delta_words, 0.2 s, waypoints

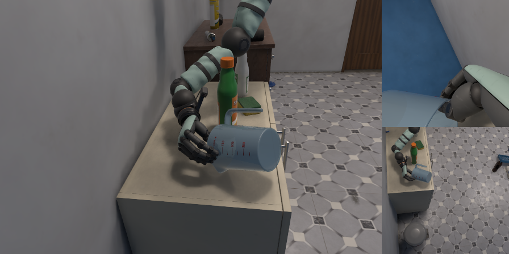R 30 392 541, 67 39 -63, -61 -20 -77, 0, tips 15 40 124, 21 52 125, 5 51 124, -11 49 121, -28 49 110. Base. Camera 477, -4 50 86, 100 7 0

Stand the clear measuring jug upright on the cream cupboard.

R left 2 up 2 near 6 tipaway 1 ccw 1 tipleft 1t507527487i498481491m500493497r500497499l500500500 B500499501
